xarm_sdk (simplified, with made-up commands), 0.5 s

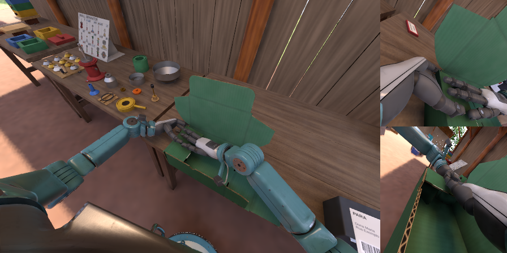R 427 95 814, 3 29 -96, 52 81 26, 35, tips 56 104 75, 27 147 93, 3 160 93. L 486 160 851, -22 -97 -12, -96 20 20, 63, tips 23 8 123, 15 -96 126, 7 -43 72. Base. Head 20 50. Camera 147 25 1334, 61 22 -76, 34 -94 0
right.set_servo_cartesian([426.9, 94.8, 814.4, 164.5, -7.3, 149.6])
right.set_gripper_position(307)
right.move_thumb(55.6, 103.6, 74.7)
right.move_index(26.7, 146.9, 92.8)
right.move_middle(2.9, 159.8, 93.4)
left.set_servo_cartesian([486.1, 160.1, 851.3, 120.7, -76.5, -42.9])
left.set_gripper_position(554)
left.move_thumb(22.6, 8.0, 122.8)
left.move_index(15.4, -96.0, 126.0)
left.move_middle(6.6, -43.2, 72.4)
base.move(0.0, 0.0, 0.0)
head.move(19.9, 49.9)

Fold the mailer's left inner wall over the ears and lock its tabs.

right.set_servo_cartesian([418.7, 90.5, 779.8, 176.1, -8.1, 149.4])
right.set_gripper_position(158)
right.move_thumb(56.4, 103.3, 75.2)
right.move_index(25.8, 121.2, 114.7)
right.move_middle(5.0, 124.3, 124.3)
left.set_servo_cartesian([484.9, 152.2, 827.6, 138.2, -75.0, -61.4])
left.set_gripper_position(429)
left.move_thumb(12.2, 5.7, 122.6)
left.move_index(15.4, -94.2, 126.5)
left.move_middle(5.8, -42.7, 77.4)
